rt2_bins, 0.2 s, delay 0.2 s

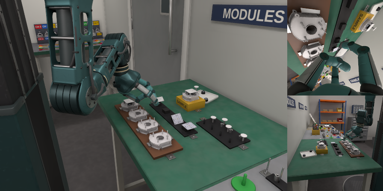R 272 145 84, 69 -10 -72, 72 -5 70, 44, tips 0 30 106, 26 15 153, -27 15 153. Base. Camera 133 -533 429, 15 90 -42, 98 -17 -2

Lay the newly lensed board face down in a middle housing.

0 122 121 126 134 137 63 205 128 128 128 128 128 128 128 128 128 128 128 128
